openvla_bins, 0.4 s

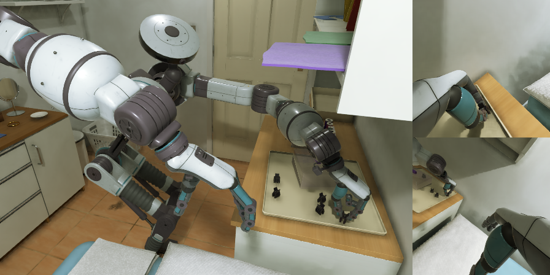R 12 160 592, 0 89 45, 98 9 -18, 119, tips 21 -14 152, 30 130 154, 6 130 155. L 465 254 934, 0 89 45, -90 -20 39, 0, tips 21 -41 153, 25 -69 155, 9 -54 85. Base. Camera 701, 0 -89 -45

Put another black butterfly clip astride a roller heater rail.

128 128 128 128 128 128 255 128 128 128 128 128 128 128 128 128 131 61 133 128 123 125 0 128 128 128 128 129 128 128 128 125 128 128 128
